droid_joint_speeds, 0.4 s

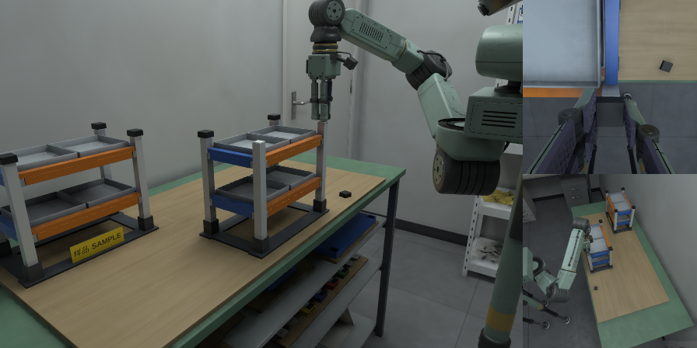R joints 63 119 -54 105 131 -112 60, 576 9 302, -1 1 -100, -1 -100 -1, 26. Torso joints 613. Base. Camera 109 910 461, 57 -76 -31, -80 -60 -1

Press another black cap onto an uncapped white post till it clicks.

[0.01, -0.06, -0.03, 0.09, -0.04, 0.05, 0.02, 0.86, 0.000, 0.000, 0.000, 0.000]
